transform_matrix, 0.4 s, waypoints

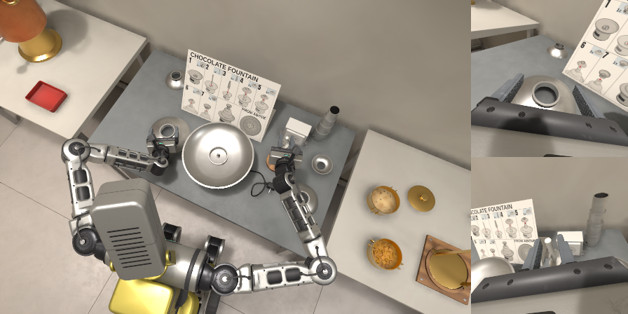R 580 -309 253, 94 10 -34, 10 -99 -1, 30. L 551 203 100, 87 31 -37, 33 -94 0, 98. Base. Camera 81 -235 1263, 35 9 -93, 27 -96 1
right matrix: 0.338 0.101 0.936 0.580 0.027 -0.995 0.098 -0.309 0.941 -0.008 -0.339 0.253; gripper: 0.030
left matrix: 0.352 0.332 0.875 0.551 0.122 -0.943 0.309 0.203 0.928 -0.002 -0.373 0.100; gripper: 0.098
base: 0.000 0.000 0.000

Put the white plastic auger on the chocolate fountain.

right matrix: 0.336 0.100 0.937 0.580 0.027 -0.995 0.096 -0.309 0.941 -0.007 -0.337 0.257; gripper: 0.000
